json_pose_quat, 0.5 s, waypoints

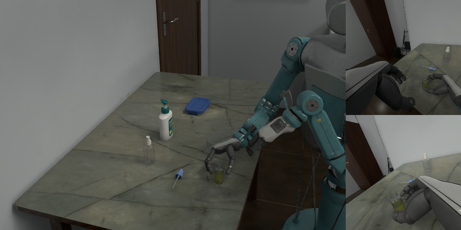R 570 -68 44, 53 67 -52, 79 -61 0, 44, tips 15 17 124, 21 77 126, 4 75 125. L 488 31 173, 12 -46 -88, -97 -25 0, 50, tips 15 -15 124, 21 -79 125, 4 -80 125. Camera 1168 910 866, -35 -81 -46, -91 42 -4
{"right": {"position": [0.570, -0.068, 0.044], "rotation": [0.214, -0.782, -0.385, -0.441], "gripper": 0.044, "thumb": [0.015, 0.017, 0.124], "index": [0.021, 0.077, 0.126], "middle": [0.004, 0.075, 0.125]}, "left": {"position": [0.488, 0.031, 0.173], "rotation": [0.150, 0.767, -0.592, 0.195], "gripper": 0.050, "thumb": [0.015, -0.015, 0.124], "index": [0.021, -0.079, 0.125], "middle": [0.004, -0.080, 0.125]}}

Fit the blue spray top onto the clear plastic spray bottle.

{"right": {"position": [0.590, -0.128, 0.070], "rotation": [0.166, -0.832, -0.398, -0.349], "gripper": 0.046, "thumb": [0.015, 0.015, 0.124], "middle": [0.004, 0.077, 0.126]}, "left": {"thumb": [0.015, -0.014, 0.124]}}
